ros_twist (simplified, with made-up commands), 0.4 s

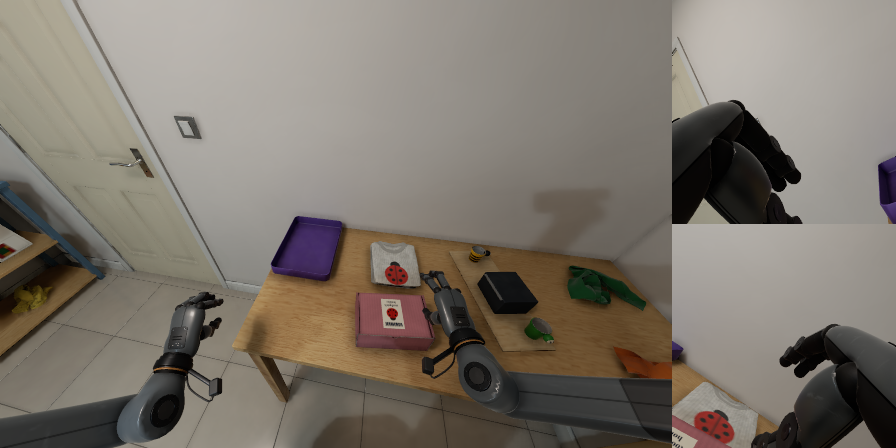R 453 -260 951, 70 3 -72, 72 -8 69, 76, tips 19 8 124, 28 100 125, 6 101 125, -14 43 56. L 447 290 961, 82 -6 -57, -57 -8 -82, 34, tips 11 1 123, 24 -48 124, 6 -51 124, -13 -49 121. Base. Camera 134 -4 1485, 76 -3 -65, -4 -100 0

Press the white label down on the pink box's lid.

right_twist: {linear: {x: -0.016, y: -0.062, z: 0.025}, angular: {x: 0.05, y: -0.45, z: 0.05}}
right_gripper: {position: 0.077}
right_thumb: {thumb_x: 0.000, thumb_y: 0.000, thumb_z: 0.000}
right_index: {index_x: 0.000, index_y: 0.000, index_z: 0.000}
right_middle: {middle_x: 0.000, middle_y: 0.000, middle_z: 0.000}
right_ring: {ring_x: 0.000, ring_y: 0.000, ring_z: 0.000}
left_twist: {linear: {x: 0.000, y: 0.000, z: 0.000}, angular: {x: 0.00, y: 0.00, z: 0.00}}
left_gripper: {position: 0.034}
left_thumb: {thumb_x: 0.000, thumb_y: 0.000, thumb_z: 0.000}
left_index: {index_x: 0.000, index_y: 0.000, index_z: 0.000}
left_middle: {middle_x: 0.000, middle_y: 0.000, middle_z: 0.000}
left_ring: {ring_x: 0.000, ring_y: 0.000, ring_z: 0.000}
cmd_vel: {linear: {x: 0.000, y: 0.000}, angular: {z: 0.000}}
